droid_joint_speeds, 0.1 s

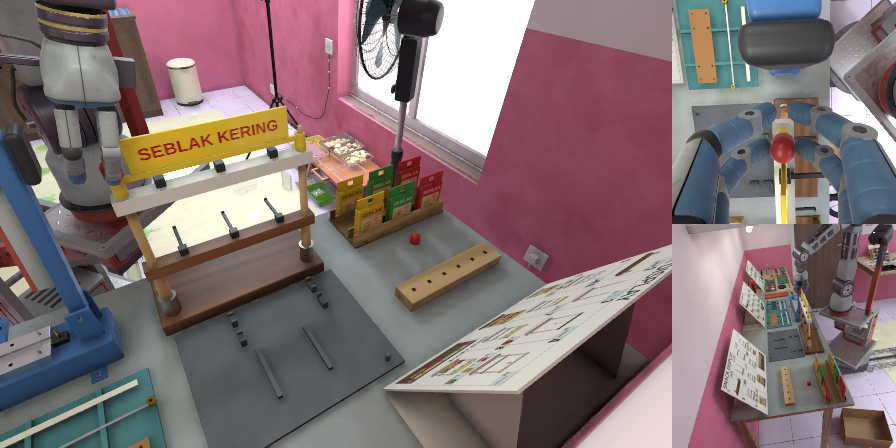R joints 24 -9 128 -15 66 -157, 530 -178 329, -16 -18 -97, -75 66 0, 9, tips 18 -13 147, 18 12 147, -18 17 147, -18 -20 147. Torso joints 415. Base. Camera 946 -460 572, -24 73 -64, 95 32 1

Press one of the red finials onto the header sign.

[0.00, 0.00, 0.00, 0.00, 0.00, 0.00, 1.00, 0.000, 0.023, -0.007, 0.000, -0.014, 0.000, 0.000, 0.000, 0.000, 0.000, 0.000, 0.000, 0.000, 0.000, 0.000, 0.00]
